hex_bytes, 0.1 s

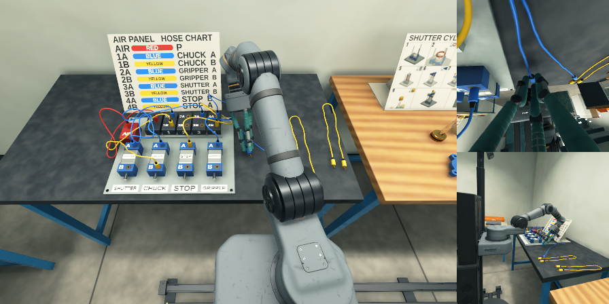R 72 644 472, 19 75 -64, 72 34 61, 16. Base. Head 0 55. Camera 689, 0 82 57, 100 0 0

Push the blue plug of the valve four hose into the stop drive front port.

76378F72072783873CFF4800800800800800
